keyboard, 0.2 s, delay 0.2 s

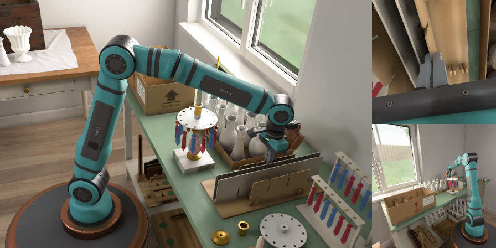R 350 853 1072, 0 100 0, -37 0 93, 2. Base. Camera 962, 3 55 83, 100 -6 0

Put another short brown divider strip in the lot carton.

> r40 x1
